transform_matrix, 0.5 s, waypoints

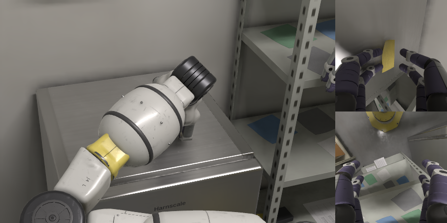R 571 0 1031, 0 0 -100, 17 99 0, 202, tips 29 -117 235, 29 116 235, -29 116 235, -29 -116 235. L 651 561 897, 67 6 -74, 74 6 67, 56, tips 29 41 235, 29 -41 234, -29 -42 234, -29 43 235. Camera -634 766 1768, 82 -13 -55, -14 -99 3
right matrix: -0.986 0.167 -0.001 0.571 0.167 0.986 0.001 0.000 0.001 0.001 -1.000 1.031; gripper: 0.202; thumb: 0.029 -0.117 0.235; index: 0.029 0.116 0.235; middle: -0.029 0.116 0.235; ring: -0.029 -0.116 0.235
left matrix: -0.084 0.739 0.668 0.651 0.996 0.062 0.057 0.561 0.001 0.670 -0.742 0.897; gripper: 0.056; thumb: 0.029 0.041 0.235; index: 0.029 -0.041 0.234; middle: -0.029 -0.042 0.234; ring: -0.029 0.043 0.235

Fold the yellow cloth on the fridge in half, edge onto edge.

right matrix: -0.986 0.167 0.000 0.571 0.167 0.986 0.000 0.000 0.000 0.000 -1.000 1.031
left matrix: 0.048 0.778 0.627 0.615 0.998 -0.059 -0.004 0.558 0.034 0.626 -0.779 0.917; gripper: 0.062; thumb: 0.029 0.044 0.235; index: 0.029 -0.044 0.235; middle: -0.029 -0.043 0.234; ring: -0.029 0.044 0.235
